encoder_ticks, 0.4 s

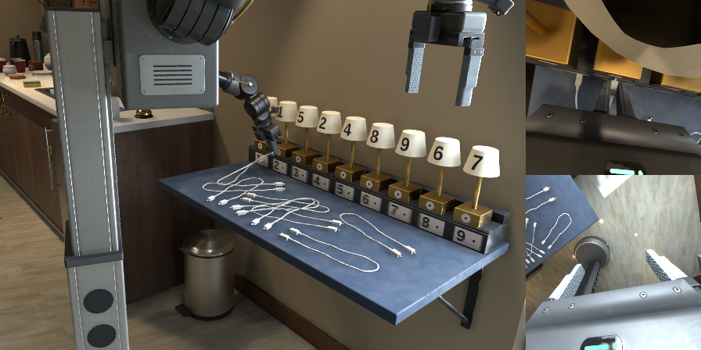R joints -23 133 22 119 -62 30 143, 417 -434 492, 0 0 -100, 0 -100 0, 110. L joints 33 54 -45 65 -42 -27 91, 566 583 93, 42 15 -89, 34 -94 0, 12. Torso joints 924. Base. Camera -111 -1039 604, 34 88 -33, 94 -35 3
1791,3563,2294,3402,1338,2389,3681,110,2428,2666,1531,2786,1570,1740,3085,12,924,0,0,2048

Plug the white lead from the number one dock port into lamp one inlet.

1786,3567,2296,3398,1340,2391,3682,110,2454,2643,1526,2730,1575,1755,3053,0,924,0,0,2048
